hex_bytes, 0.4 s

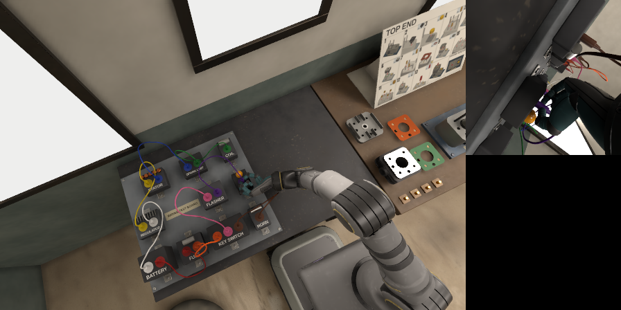R -26 842 231, -79 27 55, -57 2 -82, 1, tips 11 29 90, 15 48 92, 5 38 53. Base. Camera 901, -6 93 36, 100 6 0

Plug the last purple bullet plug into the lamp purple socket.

7C97FE7C5800800800EF67FC7D37FC7FF8357F7800800800800800800
